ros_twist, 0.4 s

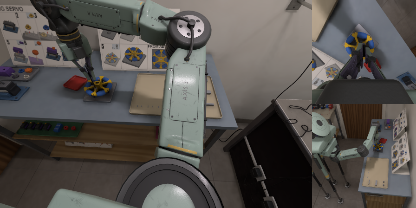R 588 371 138, 0 0 -100, -79 61 0, 4. Base. Camera 230 16 489, 60 13 -79, 21 -98 0

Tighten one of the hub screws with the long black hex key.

twist: {linear: {x: -0.004, y: 0.012, z: -0.001}, angular: {x: 0.00, y: -0.01, z: -2.21}}
gripper: {position: 0.000}
cmd_vel: {linear: {x: 0.000, y: 0.000}, angular: {z: 0.000}}
